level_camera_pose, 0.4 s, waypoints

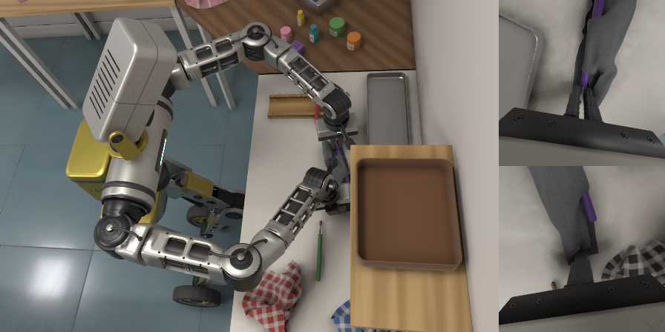R 52 1207 473, 28 96 2, 96 -28 -1, 0. L 56 1187 672, 0 100 0, -99 0 -11, 9. Base. Camera 1222, -15 88 46, 98 17 0
R513802368528596502596472499000 L514797418500600500401500489009 B500500500

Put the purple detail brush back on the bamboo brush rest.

R513802368528596502596472499002 L514795436500600499400500497007
